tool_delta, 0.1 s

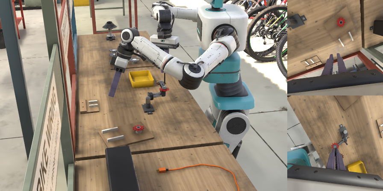R 85 623 1624, 0 100 0, -92 0 40, 4. L -150 636 1399, -33 94 -8, -3 -10 -99, 16. Base. Camera 799, -1 42 91, 100 2 0

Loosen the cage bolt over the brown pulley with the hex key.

R494504498500500556496 L500500500
